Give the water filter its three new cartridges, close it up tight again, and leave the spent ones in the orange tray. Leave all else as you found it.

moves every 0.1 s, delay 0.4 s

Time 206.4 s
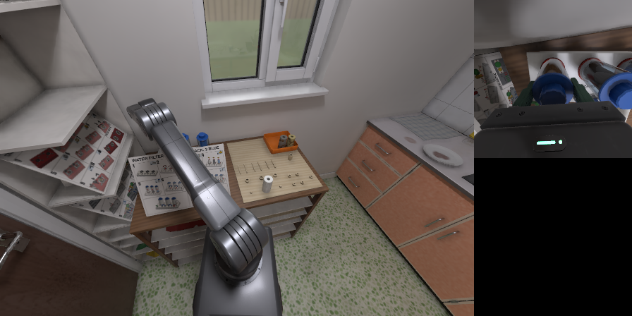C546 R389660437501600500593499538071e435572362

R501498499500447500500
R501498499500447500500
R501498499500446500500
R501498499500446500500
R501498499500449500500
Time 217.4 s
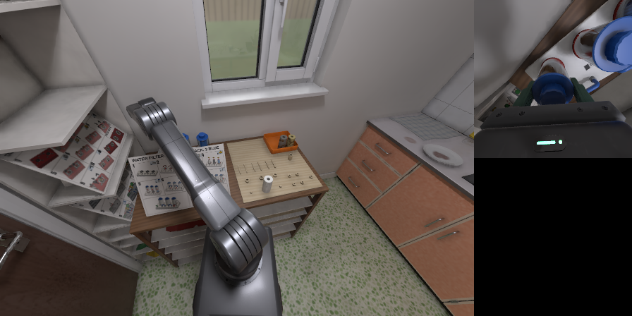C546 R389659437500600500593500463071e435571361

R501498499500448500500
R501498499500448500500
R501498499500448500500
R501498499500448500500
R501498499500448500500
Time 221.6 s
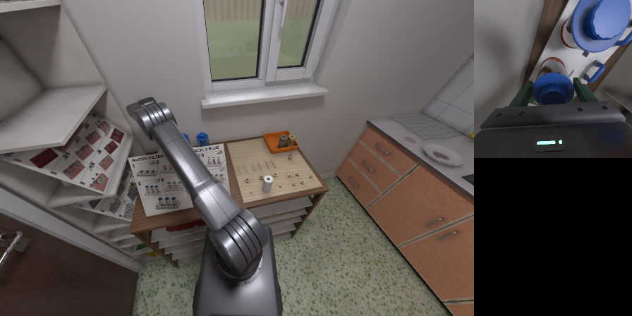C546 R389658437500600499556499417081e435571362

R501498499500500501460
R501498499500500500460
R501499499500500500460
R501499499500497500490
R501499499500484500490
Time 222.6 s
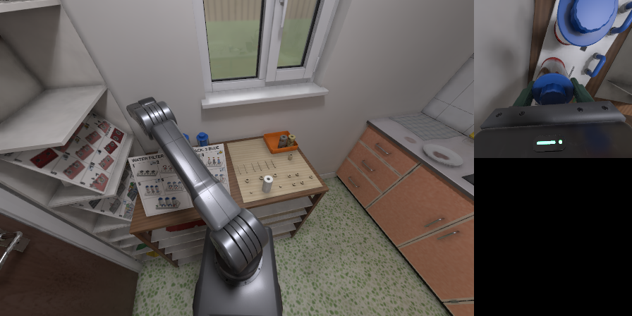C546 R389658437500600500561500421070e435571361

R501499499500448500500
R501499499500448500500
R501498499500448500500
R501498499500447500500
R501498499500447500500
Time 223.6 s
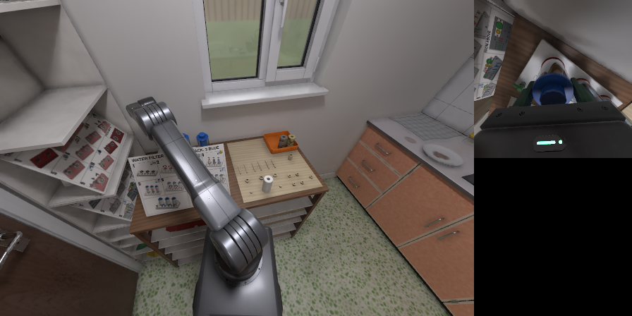C546 R389658437500600500552500585070e435571362

R501498499500447500500
R501498499500449500500
R501498499500458500500
R501498499500469500514
R501499499500482500511
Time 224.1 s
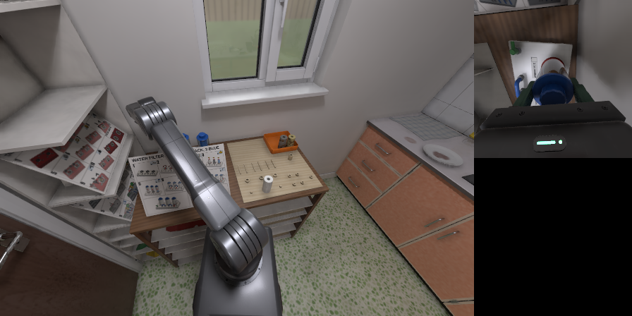C546 R389658437500600500458500591070e435571361

hold
hold
hold
hold
hold
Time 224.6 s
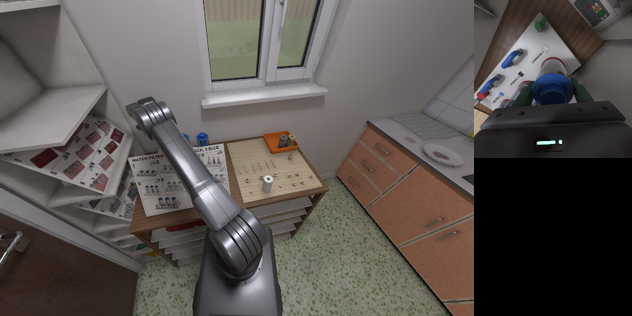C546 R389658437500600500414500551085e435571361

hold
R501498499500516501500
R501498499500532500500
R502499499500543500500
R501500499500549500500
R501498499500551500500
R501498499500552500500
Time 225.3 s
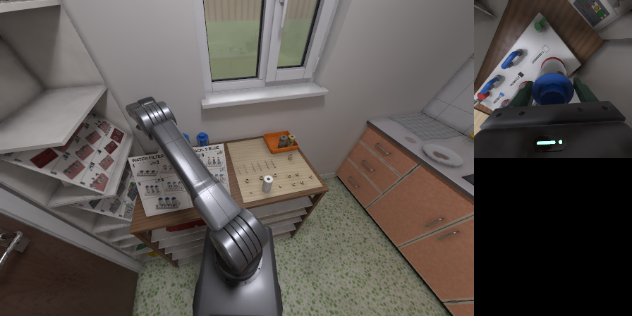C546 R389658437500600500424500565081e435571361

R501499499500552500500
R501499499500552500500
R501499499500553500500
R501499499500553500500
R501499498500552500500
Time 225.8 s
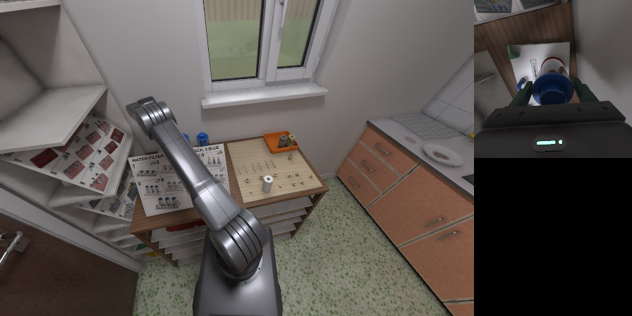C546 R389658437500600500497500600081e435571361

R501499498500552500500
R501498499500552500500
R501499499500552500500
R501499499500552500500
R501499499500552500500
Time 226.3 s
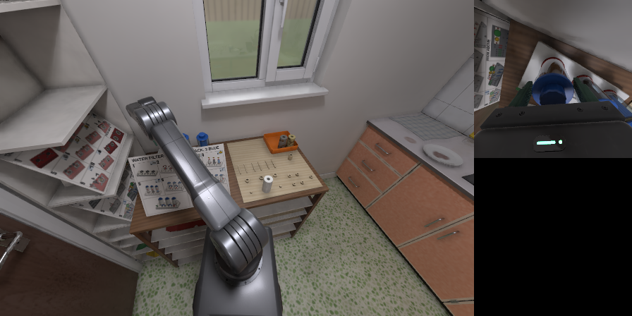C546 R389658437500600500587500548081e435571361

R501499499500552500500
R501499499500551500500
R501499499501543500500
R501499499501531500500
R501498499500517500500
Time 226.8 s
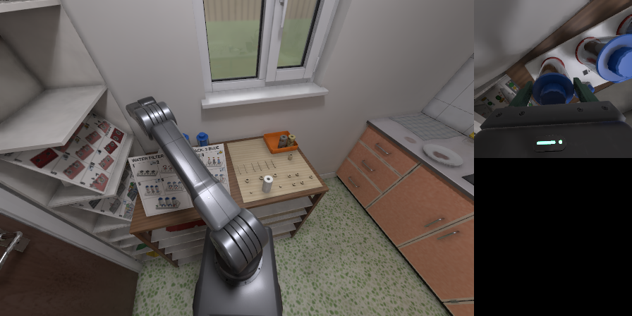C546 R389658437500600499589499453081e435571362

R501498499
hold
R501499499500500500460
R501499499500500500460
R501499499500500500460
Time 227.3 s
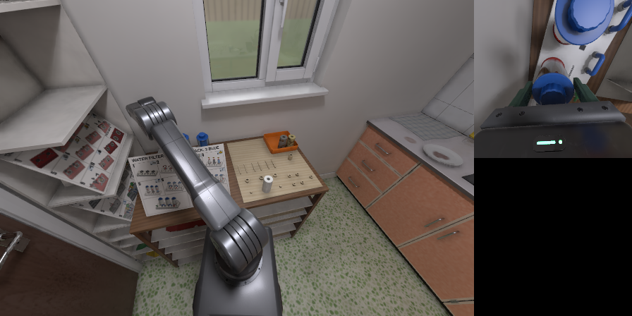C546 R389658437500600500547499412081e435571362

hold
hold
R501499499501500501460
R501499499501497501490
R501499499500484500490
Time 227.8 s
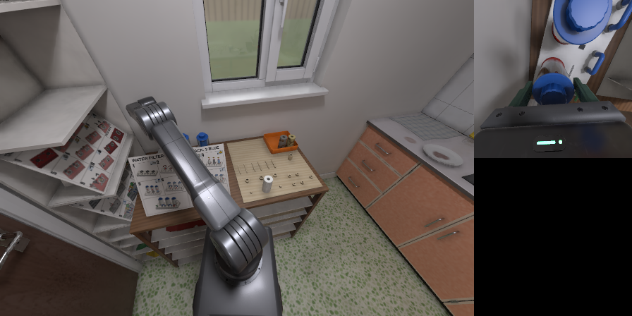C546 R389658437500600499547499412070e435571362

R501498499500470500490
R501498499500458500500
R501498499500451500500
R501498499500448500500
R501498499500448500500
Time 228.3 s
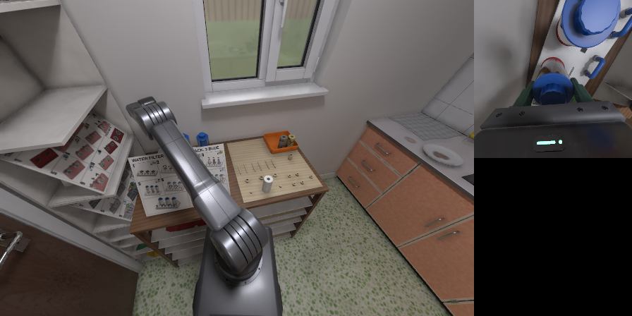C546 R389658437500600500567500425070e435571361

R501498499500448500500
R501498499500448500500
R501498499500448500500
R501498499500447500500
R501498499500447500500
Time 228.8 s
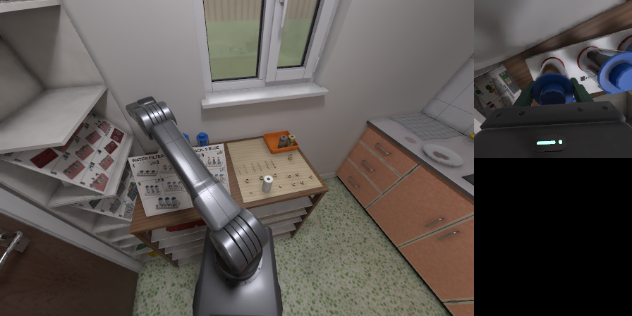C546 R389658437500600500600500502070e435571361

R501498499500448500500
R501498499500448500500
R501498499500448500500
R501498499500448500500
R501498499500448500500
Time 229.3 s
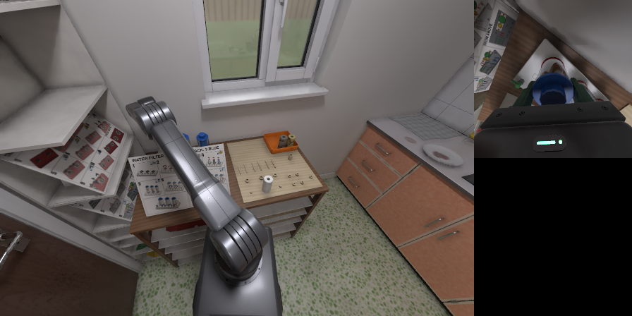C546 R389657437500600500552500585070e435571361

R501498499500447500500
R501498499500449500500
R501498499500458500500
R501498499500469500500
R501496499500483500500
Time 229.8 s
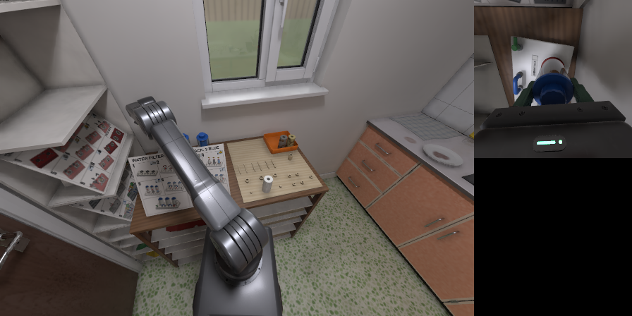C546 R389657437500600500449500586070e435570361

R501494499500494500500
hold
R502497498
hold
R501498499
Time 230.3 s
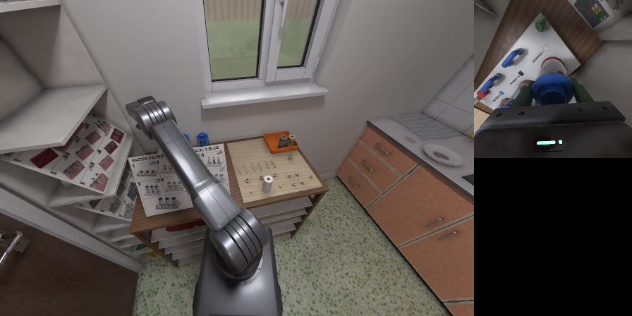C546 R389656437500600500414500551070e435570361

hold
R501497499500501500500
R501489499500508500500
R501478499500516500500
R501468499500519500500
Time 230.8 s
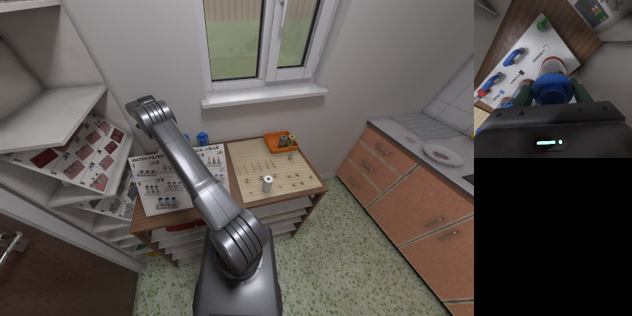C546 R389656437500600500414500552070e436570361

R501462498500519500500
R501459499501519500500
R501461499500519500500
R501468499500519500500
R501477499500518500500
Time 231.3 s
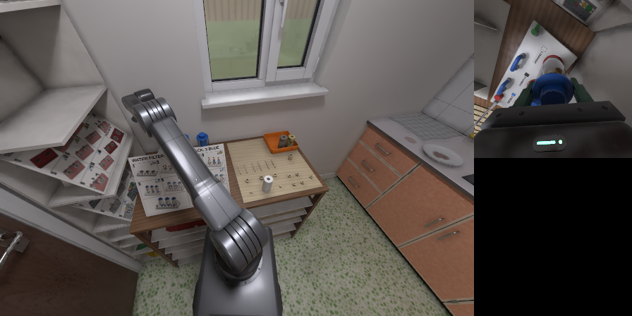C546 R389644437500600500431500572070e437565359

R501487499500511500500
hold
hold
R510491498500500500500
R521484497500501500500
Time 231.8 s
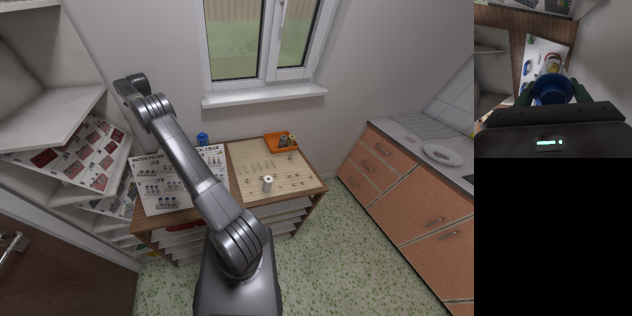C546 R389629437500600500457500590070e438562358

R535480496500502501500
R544482496500502500500
R550488496500502500500
R554495496500502500500
R556498497500503500500
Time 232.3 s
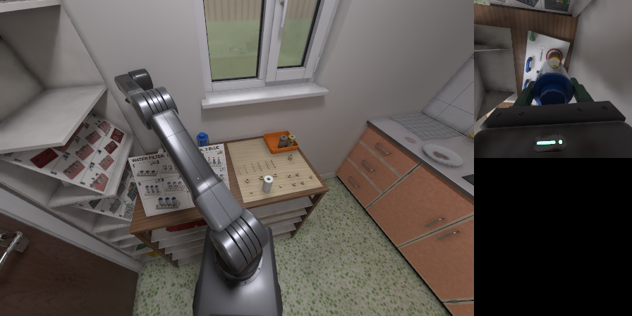C546 R395625437500600500458500591070e441558357

R555498497
R555499498500502499500
R555498499500503499500
R555498499
R555498500500502500500
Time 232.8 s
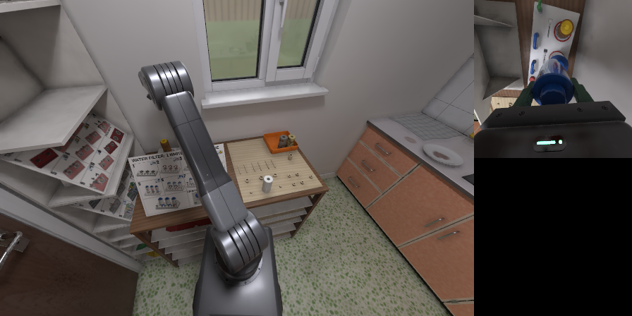C546 R426622436500600500463500593070e460538353

R555499501500503500500
R554502503
R549512503500502500500
R544523503500503500500
R542532503500503499500
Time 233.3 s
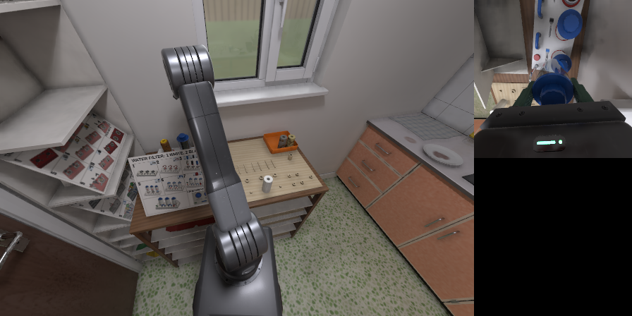C546 R456622437500600500467500594070e474530351

R541534503
R540535503500502500500
R540535504501503500500
R540536504
R538536504500502500500
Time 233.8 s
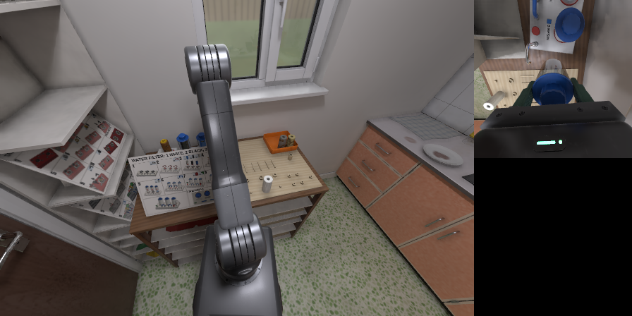C546 R478633439500600500471500596070e482531356

R529538503500502500500
R518539502
R508533500500501499500
R502524499
R499515498
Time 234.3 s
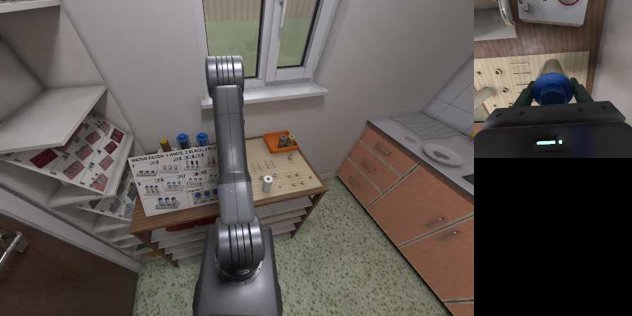C546 R499654442500600500475500597070e491539366

R499510499
R500504499
hold
hold
R500500499500500500518
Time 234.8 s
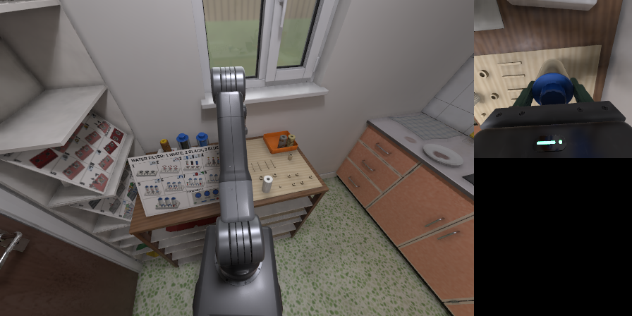C546 R502669442500600500476500597070e492548373

hold
hold
hold
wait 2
R500493499
R500482499
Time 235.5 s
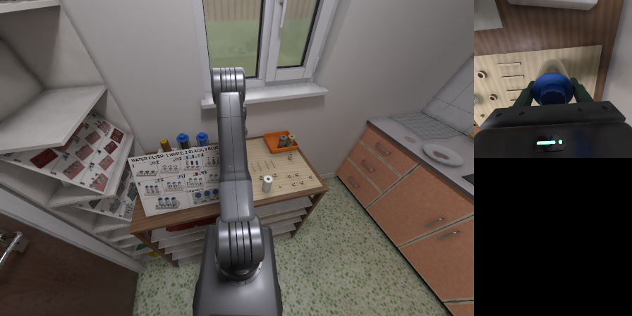C546 R502670442500600500476500597088e492549374

R500468499
R500454499
R496450498500500500478
R487454497
R474466496
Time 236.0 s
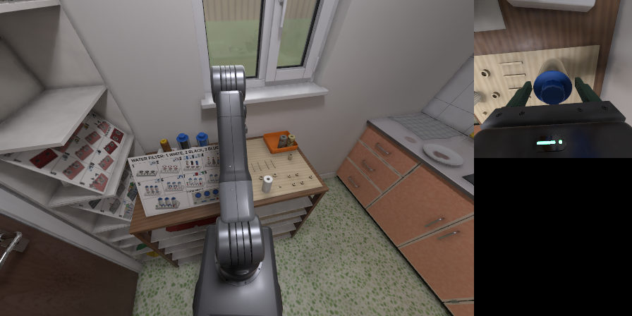C546 R502662442500600500476500597088e492545370

R461479494
R452490493
R448496493
R447498493
R446499493
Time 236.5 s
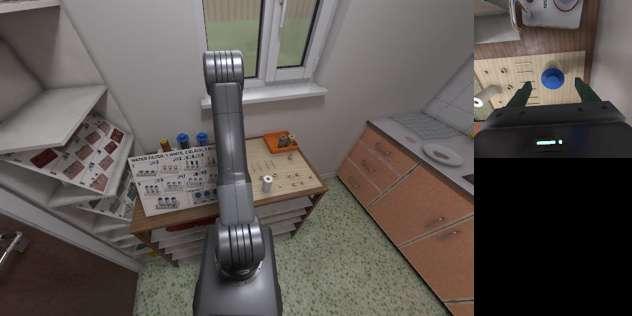C546 R491642441500600500476500597069e488535361

R446499494
R446499495
R447499496
R447499496
R446499497
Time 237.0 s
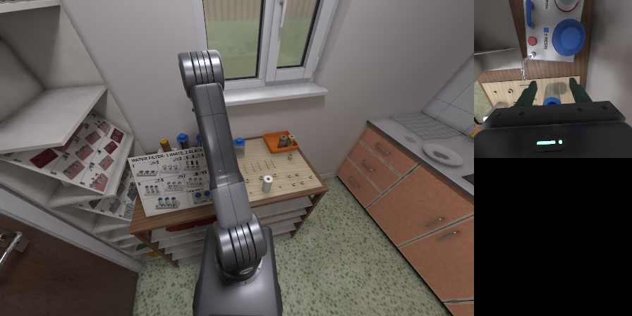C546 R462641437501600500476500597066e474535358

R446499498
R447499499
R447499500
R447499501
R447499502
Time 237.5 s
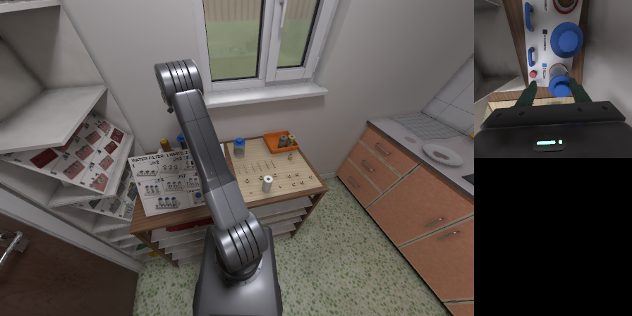C546 R435641436501600500476500597066e463540357

R449502502
R452507502
R461512502
R473515501
R486512500
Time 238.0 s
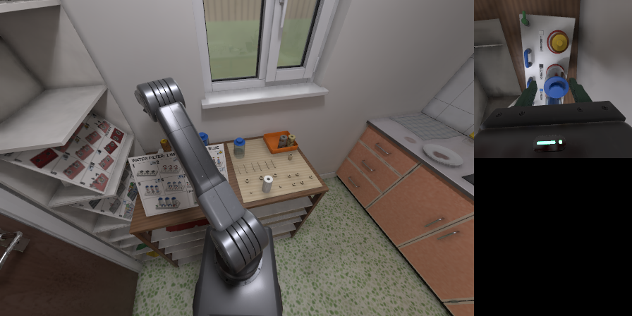C546 R405640436501600500476500597066e447551358

R495505499
R500500499
hold
hold
R501510499
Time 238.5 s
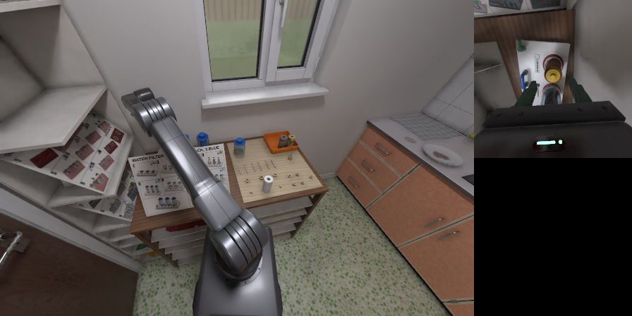C546 R389647437501600500476500597066e437566360

R500523499
R500534499
R501537498
R502531498
R501519499
R501509499
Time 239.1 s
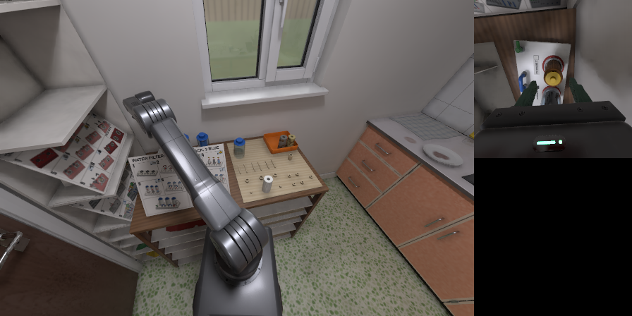C546 R389652437501600500476500597066e436569361

R501502499
hold
R501498499500500500460
R501499499500500500460
R501499499500500500460
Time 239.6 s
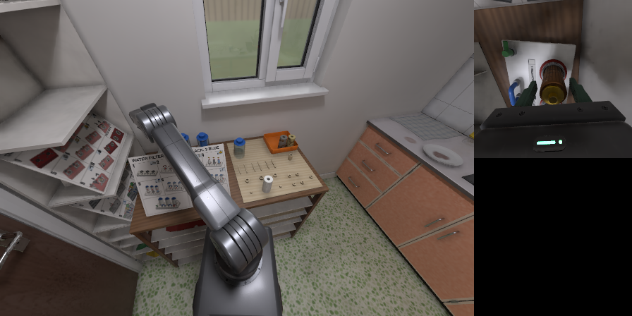C546 R389666437500600500476500597066e434575362

hold
R501499499500500500460
R501499499501500500490
R501497499501500501490
R501487499500500501490
R501475499500500500500
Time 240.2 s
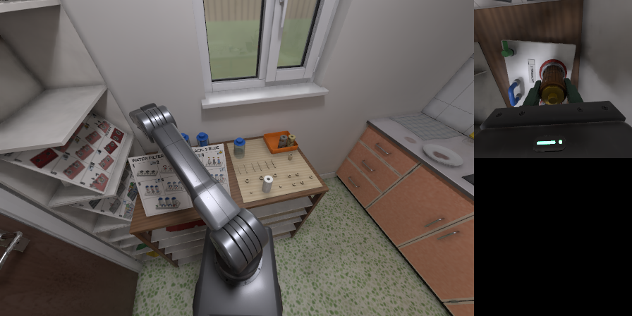C546 R389667437501600500476500597045e434575362

R501470499
R501473499
R501483499
hold
hold
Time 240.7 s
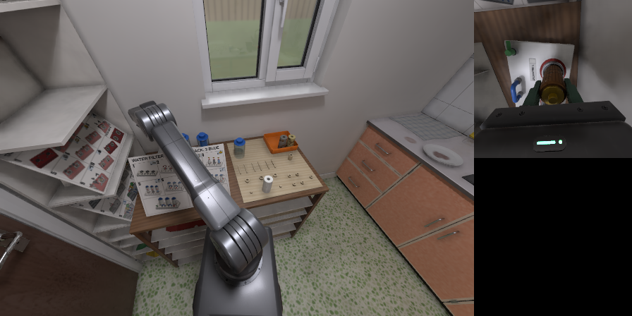C546 R389661437500600500476500597045e435572361

hold
R501498499
R503492499
R506481499
R510467498
R514454498
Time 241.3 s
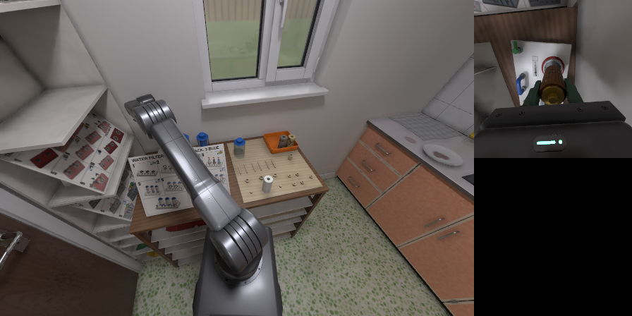C546 R389655437500600500476500597045e436569361

R519450498
R525454498
R534466498
R545481497
R552492497
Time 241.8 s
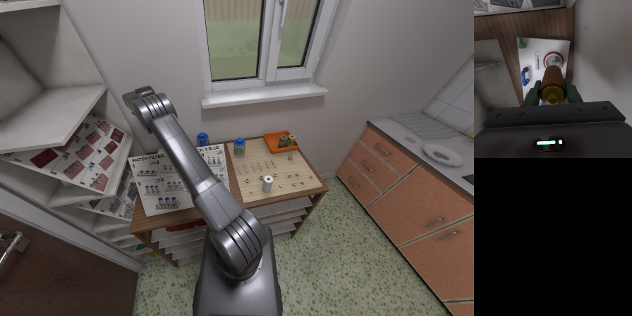C546 R394639437500600501476499597045e441558358

R555497497
R556498498
R557498498
R557499498
R556499499
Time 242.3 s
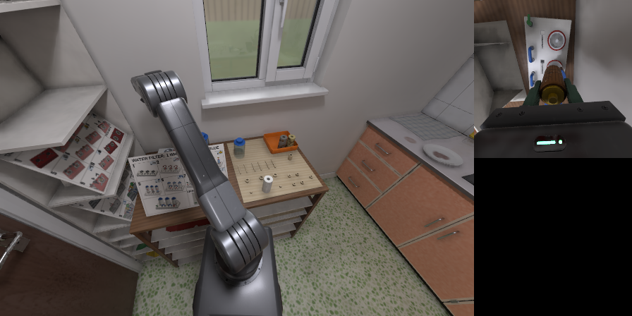C546 R416627436500600500476500597045e455542354

R556499500
R556499501
R556502501
R556505502
R556507503
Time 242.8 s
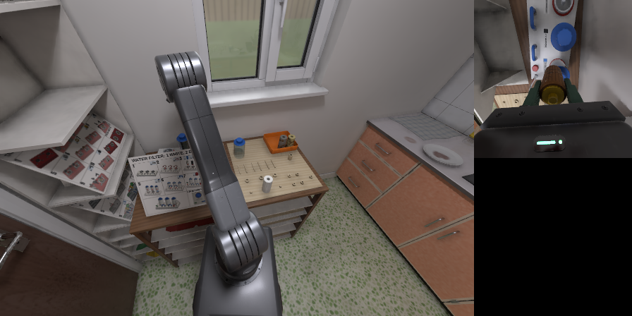C546 R443627436500600500476500597045e468534353

R556507504
R555507505
R555508505
R555508506
R555508507
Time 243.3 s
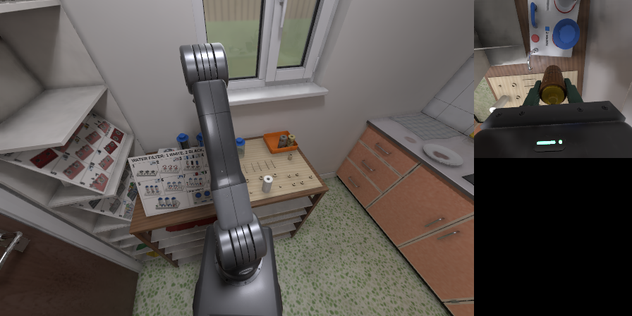C546 R477630438500600500476500597045e484531355

R554508507
R554508508
R554508509
R554508510
R554509510
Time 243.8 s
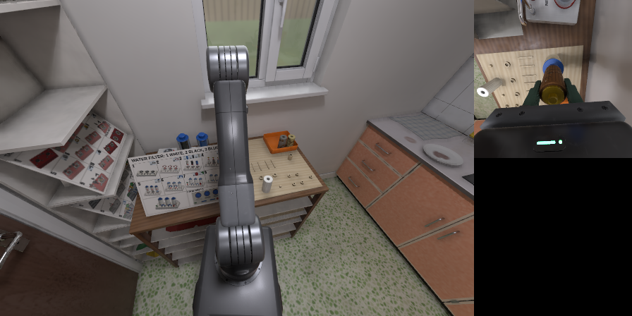C546 R504634442500600500476500597045e495533360

R553509510
R553508510
R553508511
R546507509
R534505507
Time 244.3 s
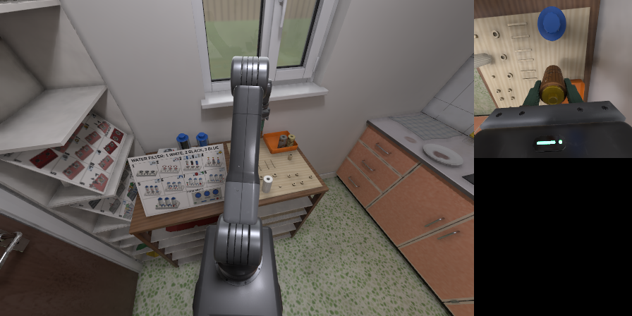C546 R533639448500600500476500597045e509541367

R520502504
R508501501
hold
hold
hold
